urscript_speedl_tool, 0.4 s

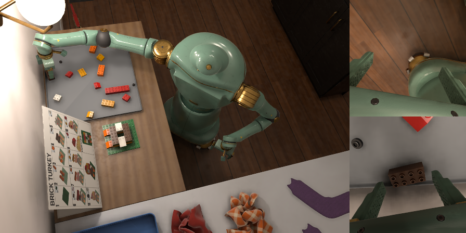R -532 1270 826, -15 99 -8, 44 -1 -90, 78. L 462 1628 517, 0 100 -1, -87 0 50, 110. Base. Camera 2122, 10 90 42, 99 -11 0

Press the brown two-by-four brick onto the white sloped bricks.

speedl(in_tool([0.002, -0.004, 0.056, 0.00, 0.00, 0.00]), a=5) # right
rq_move(75) # right
speedl(in_tool([0.000, 0.000, 0.000, 0.00, 0.00, 0.00]), a=5) # left
rq_move(0) # left
set_base([0.000, 0.000, 0.000])
